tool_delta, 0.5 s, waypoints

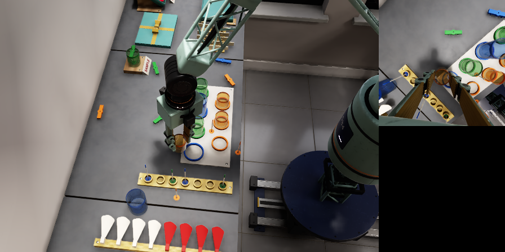R -31 1068 643, -3 100 0, 83 2 56, 48. Base. Camera 1979, 0 84 55, 100 0 0

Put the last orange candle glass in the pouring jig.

R458609504497499500495 B500500500
